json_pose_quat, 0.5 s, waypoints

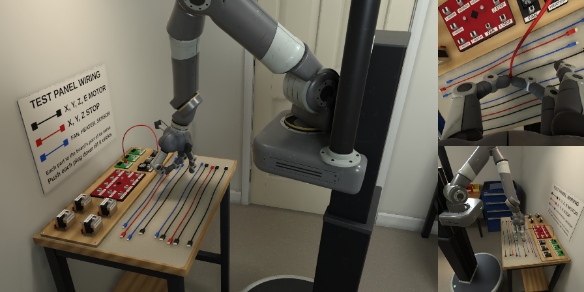R 501 84 76, 31 6 -95, -21 -97 -13, 0, tips 0 -13 158, 30 95 177, 0 10 160, -30 94 176. Base. Camera -155 898 694, 43 -78 -45, -88 -48 -1
{"arm": {"position": [0.501, 0.084, 0.076], "rotation": [0.049, -0.980, 0.117, -0.151], "gripper": 0.000, "thumb": [0.000, -0.013, 0.158], "index": [0.030, 0.095, 0.177], "middle": [0.000, 0.010, 0.160], "ring": [-0.030, 0.094, 0.176]}, "base": [0.000, 0.000, 0.000]}

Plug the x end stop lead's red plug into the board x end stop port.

{"arm": {"position": [0.546, 0.062, 0.081], "rotation": [0.030, -0.950, -0.041, -0.307], "thumb": [0.000, -0.001, 0.151], "middle": [0.000, -0.008, 0.149]}}
